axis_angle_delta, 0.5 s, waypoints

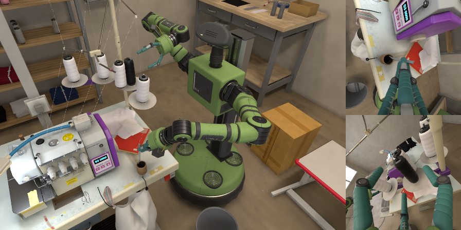R 403 -113 1115, 97 0 -26, 0 -100 -2, 92. L 596 201 903, 42 -58 -70, 25 -66 71, 2. Camera 841 795 1621, -42 -63 -65, -83 55 0

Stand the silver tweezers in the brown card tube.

right rotation: -0.22 0.98 0.03 0.4
left position: -0.5 -0.1 -0.4; rotation: -0.52 0.58 0.63 1.9; gripper: 0.0
